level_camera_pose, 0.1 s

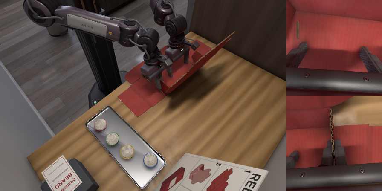R 46 605 449, 22 95 -22, -73 0 -69, 3. L 140 632 569, 15 98 -16, -73 0 -69, 105. Base. Camera 1448, -3 84 55, 100 4 0
R511651362522595478427500431003 L535658392515598484427500431105 B500500500

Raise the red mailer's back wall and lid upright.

R510654364520596479428500431005 L535662393515598485429500430105
